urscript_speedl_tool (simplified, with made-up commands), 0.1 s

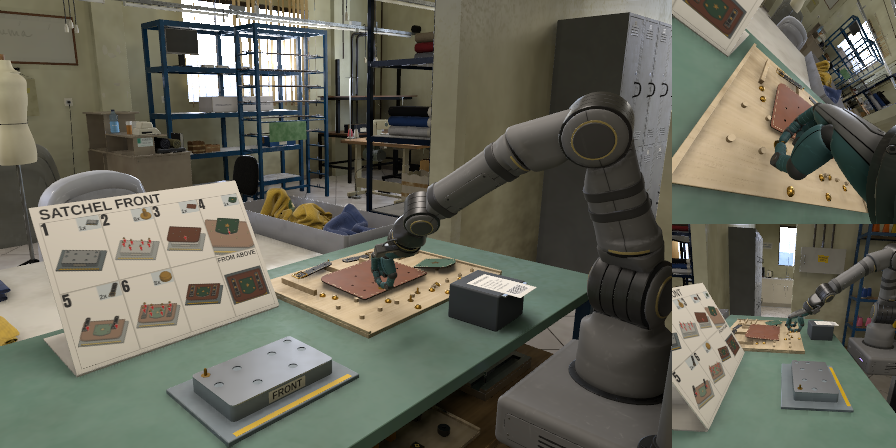R 92 384 1002, -3 100 7, -39 -7 92, 0, tips 15 32 90, 16 45 92, 6 37 57. Base. Camera 450, 0 24 97, 100 1 0

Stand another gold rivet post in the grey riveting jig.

speedl(in_tool([0.209, -0.082, -0.012, -0.01, -0.01, 0.16]), a=5)
rq_move(255)
set_thumb([0.000, 0.000, 0.000])
set_index([0.000, 0.000, 0.000])
set_middle([0.000, 0.000, 0.000])
set_base([0.000, 0.000, 0.00])
